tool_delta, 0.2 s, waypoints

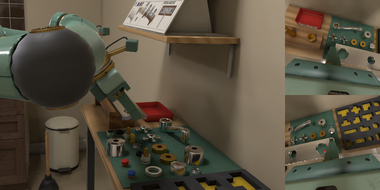R -6 224 683, 59 79 17, 29 -2 -96, 0. L -87 218 947, 58 79 22, 32 3 -95, 0. Base. Camera 385, 1 25 97, 100 -4 0

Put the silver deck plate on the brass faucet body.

R500493499503500499500 L499507498497500500500 B500504500
